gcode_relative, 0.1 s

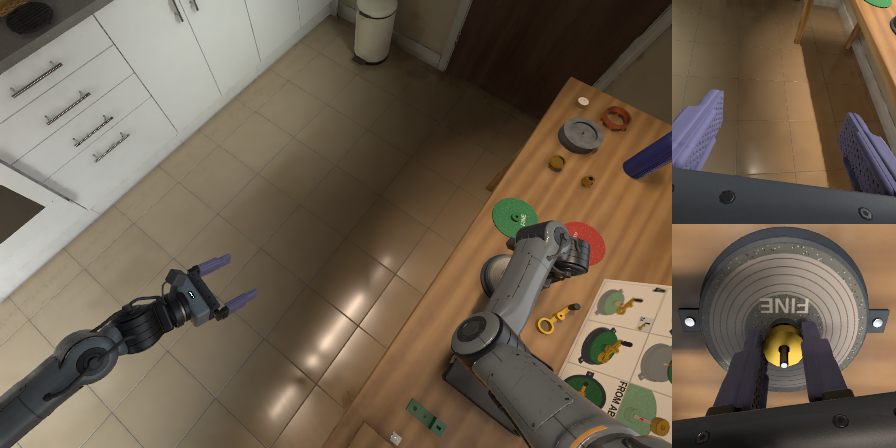R 342 -526 55, 0 0 -100, 83 -56 0, 30. L 395 192 219, 47 -73 -50, -83 -56 4, 94. Camera 216 -7 931, 37 -5 -93, -12 -99 0

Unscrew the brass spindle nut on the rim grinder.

T1 G91 G1 X0.0 Y0.0 Z0.0 A0.0 B0.0 C12.2 S0.3
